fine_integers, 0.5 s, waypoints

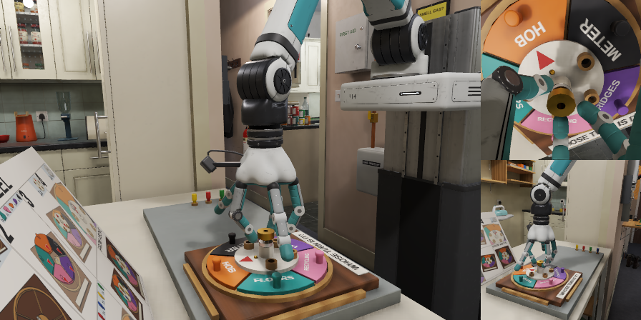R 575 195 105, 0 0 -100, -100 -8 0, 37, tips 0 -26 146, 113 -37 129, 16 21 146, -16 21 146, -108 -35 133. Base. Camera 827 670 319, -39 -90 -16, -92 40 -3
57526,19482,10515,23110,-21255,22,3657,0,-2624,14623,11301,-3672,12901,1564,2131,14622,-1558,2105,14646,-10834,-3480,13336,0,0,0

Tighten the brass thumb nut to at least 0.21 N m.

57566,19441,10594,22888,-21490,43,2782,0,-2025,14623,11225,-3637,12958,1166,1633,14622,-1273,1708,14647,-11290,-3694,12872,1,-15,1
